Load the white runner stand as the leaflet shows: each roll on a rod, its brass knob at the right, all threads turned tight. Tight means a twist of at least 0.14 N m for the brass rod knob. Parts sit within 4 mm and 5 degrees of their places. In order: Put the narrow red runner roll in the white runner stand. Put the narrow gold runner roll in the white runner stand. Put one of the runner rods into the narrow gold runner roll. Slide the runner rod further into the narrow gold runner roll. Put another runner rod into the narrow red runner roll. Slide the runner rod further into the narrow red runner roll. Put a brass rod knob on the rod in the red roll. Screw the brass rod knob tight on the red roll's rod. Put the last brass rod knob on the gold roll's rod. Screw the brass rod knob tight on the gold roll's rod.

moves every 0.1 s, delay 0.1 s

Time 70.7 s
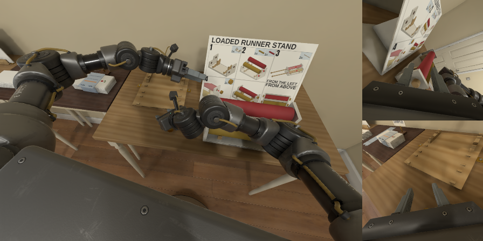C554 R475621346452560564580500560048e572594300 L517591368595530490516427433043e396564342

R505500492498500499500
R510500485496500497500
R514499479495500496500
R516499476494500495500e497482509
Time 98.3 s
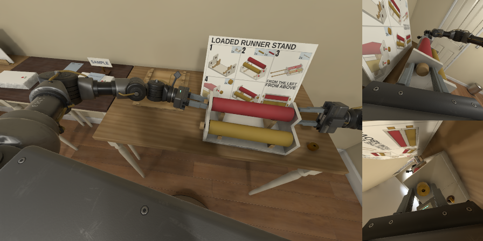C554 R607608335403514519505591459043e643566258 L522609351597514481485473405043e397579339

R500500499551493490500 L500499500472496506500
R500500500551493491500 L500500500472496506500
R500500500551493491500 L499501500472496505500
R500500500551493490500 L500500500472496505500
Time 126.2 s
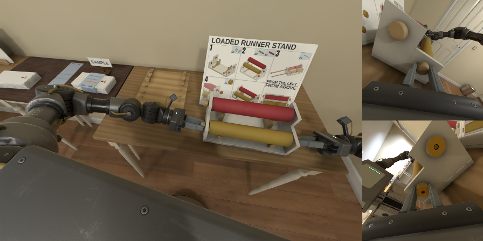C554 R603619314402514517522559578030e649566242 L518620331597515481487464408031e391587333

R499501500449509508500 L500500499542507491500e503494505
R500500500449509508500 L500499499543507491500
R500500500452508508500 L500500499541507492500
R500500500462506506500 L500500499533506494500
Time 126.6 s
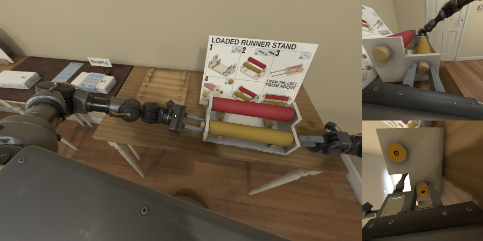C554 R603619314403514518515599503031e649566240 L518620331597514481478535409031e392585334

R500500500473504504500 L500500499523505496500
R499500500486502502500 L500500499512503499500
hold
hold
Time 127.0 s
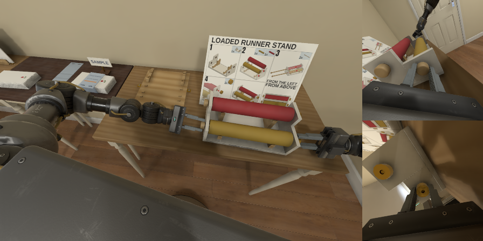C554 R603619314403514519506592461030e649567240 L518620331597514481477567429031e392584334

R499500500499500499513 L500500498501502501512
R499500499500500499500 L500499498500502501500
R499500499511499498500 L501499499492500502500
R500500500523497495500 L500500500481498504500
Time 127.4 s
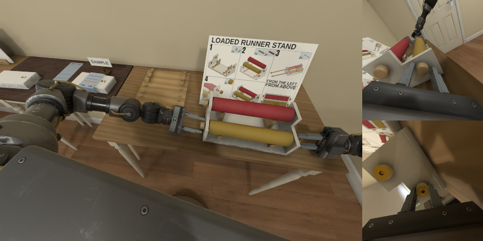C554 R603619314403514519506592460030e649567240 L518620330597514480476567430042e392584335

R500500500536495492500 L500500500470496507500
R500500500546493491500 L500500500461494509500
R500499500549493490500 L500500500458494509500e499501499
R500500500550493490500 L499500500458494509500
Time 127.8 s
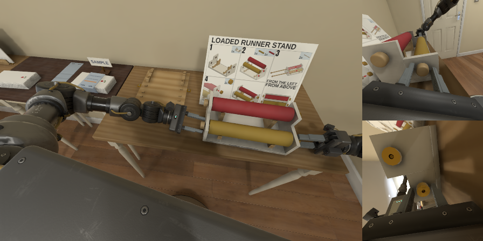C554 R603619314403514519517598510043e649566240 L518620330597515480476530408043e392585334

R500500500550492490500 L500500500458494509500
R500500500550492490500 L500500500457493509500
R500500500550493490500 L500500500458493509500
R500500500550493490500 L500500500458494509500
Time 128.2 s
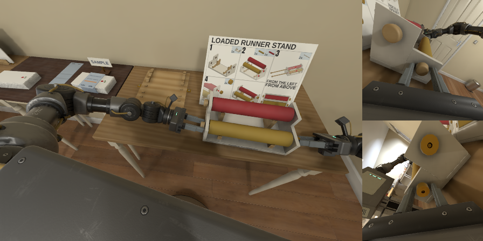C554 R603619314403515519524560576043e649565242 L518620330597515479486466407043e391587333

R500500499550492490500 L500500500458494509500e499502499
R500500500550492490500 L500500500457493509500
R500500500550492490500 L500499501457493509500
R499499500550492491500 L500499500458494509500
